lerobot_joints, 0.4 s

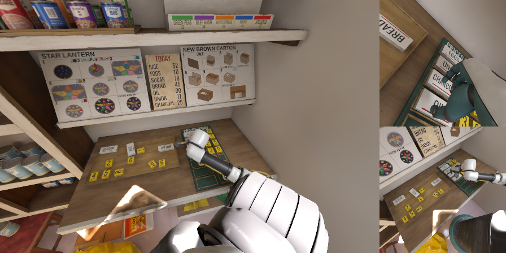R joints -10 40 118 9 -78 48, 394 -435 62, -1 -7 -100, 85 -52 3, 32, tips 14 15 125, 14 80 125, 7 43 68, -10 42 60, -22 40 54. Torso joints 448. Base. Head -45 40. Camera 49 -67 660, 54 -54 -65, -71 -71 0
{"j1.pos": -9.6, "j2.pos": 40.3, "j3.pos": 117.5, "j4.pos": 9.2, "j5.pos": -78.4, "j6.pos": 47.9, "grip.pos": 34, "thumb_x.pos": 14.4, "thumb_y.pos": 14.5, "thumb_z.pos": 124.7, "index_x.pos": 14.5, "index_y.pos": 80.2, "index_z.pos": 125.3, "middle_x.pos": 6.7, "middle_y.pos": 43.3, "middle_z.pos": 68.3, "ring_x.pos": -9.8, "ring_y.pos": 41.6, "ring_z.pos": 59.5, "little_x.pos": -21.7, "little_y.pos": 40.1, "little_z.pos": 54.2, "t1.pos": 448.1, "forward.pos": 0.0, "left.pos": 0.0, "turn_left.pos": 0.0, "pan.pos": -45.0, "tilt.pos": 40.1}

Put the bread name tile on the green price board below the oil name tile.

{"j1.pos": 13.2, "j2.pos": 13.3, "j3.pos": 100.9, "j4.pos": -16.9, "j5.pos": -86.8, "j6.pos": 24.0, "grip.pos": 33, "thumb_x.pos": 14.8, "thumb_y.pos": 15.1, "thumb_z.pos": 124.7, "index_x.pos": 14.5, "index_y.pos": 79.9, "index_z.pos": 125.3, "middle_x.pos": 5.7, "middle_y.pos": 43.9, "middle_z.pos": 73.1, "ring_x.pos": -9.8, "ring_y.pos": 39.4, "ring_z.pos": 64.2, "little_x.pos": -20.9, "little_y.pos": 38.4, "little_z.pos": 57.3, "t1.pos": 448.2, "forward.pos": 0.1, "left.pos": 0.1, "turn_left.pos": 0.0, "pan.pos": -44.9, "tilt.pos": 40.1}
